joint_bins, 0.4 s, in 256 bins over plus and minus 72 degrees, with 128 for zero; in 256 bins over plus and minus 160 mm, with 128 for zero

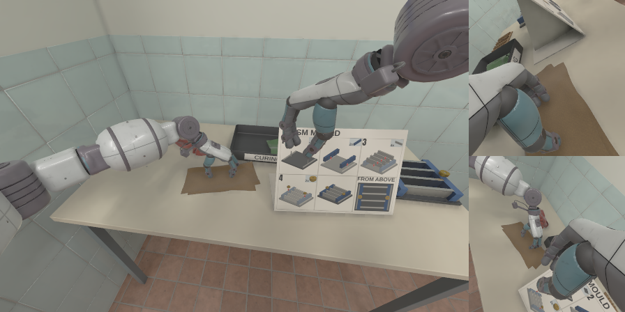R joints 145 59 -102 133 88 -60 39, 554 -106 342, 0 0 -100, 78 63 0, 24, tips 21 35 154, 30 80 155, 6 80 155. L joints 91 43 -75 89 96 -58 -41, 754 119 26, -1 0 -100, -22 98 0, 66, tips 21 -14 153, 30 -101 154, 5 -101 155. Torso joints 460. Base. Head 6 40. Camera 211 8 588, 76 7 -64, 10 -100 0

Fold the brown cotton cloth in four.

128 128 128 128 128 128 128 53 128 128 128 128 128 128 128 128 128 128 128 127 127 129 129 127 142 128 128 128 128 128 128 128 128 128 128 128 128 128 128 128
